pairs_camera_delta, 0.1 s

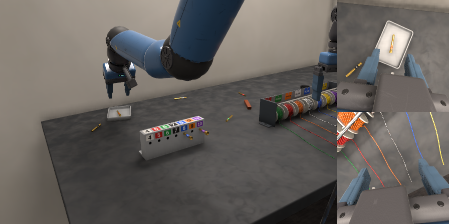R 482 -50 794, 5 94 34, 100 -6 0, 94. L -172 -69 941, -16 60 78, 93 -17 33, 50. Base. Camera 350, -5 -94 -34

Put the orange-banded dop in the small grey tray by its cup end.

R: position x=+0 y=+0 z=+0 | L: position x=+0 y=-4 z=-6 rotation rx=-0.1 ry=+0.1 rz=-0.2 | base forward=+0 left=+0 turn_left=+0.0
